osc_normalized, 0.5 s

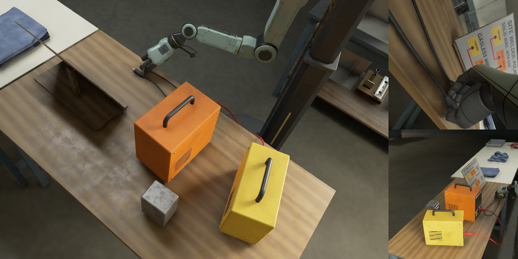R 566 184 22, 53 -6 -84, 25 96 9, 24, tips 19 40 148, 31 85 150, 8 82 150, -13 48 80. Base. Camera 49 1135 1118, 14 -55 -83, -91 -40 12

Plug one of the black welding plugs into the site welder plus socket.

[0.000, 0.000, 0.000, 0.000, 0.000, 0.000, 0.65, 0.000, 0.018, 0.000, 0.000, 0.000, 0.000, 0.000, 0.000, 0.000, 0.000, 0.000, 0.000, 0.000, 0.000, 0.000]
